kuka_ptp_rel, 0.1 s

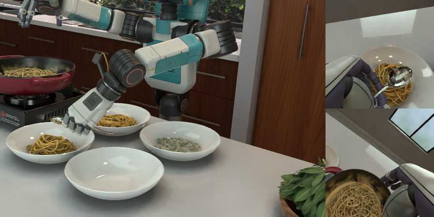R joints 114 36 -72 97 73 -104 65, 558 -131 307, 0 0 -100, 99 -17 0, 93, tips 15 -10 122, 21 103 119, 4 105 123, -13 105 119, -28 101 98. L joints 108 35 -117 60 134 -47 20, 701 161 80, -23 -54 -81, -97 7 23, 0, tips 18 -32 104, 20 -49 107, 6 -30 90, -9 -33 100, -18 -32 71. Torso joints 352. Camera 1412 924 490, -78 -54 -32, -58 81 5

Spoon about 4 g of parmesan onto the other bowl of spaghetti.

L: PTP_REL {A1 0.11, A2 0.22, A3 -0.02, A4 0.29, A5 -0.10, A6 0.03, A7 0.09}
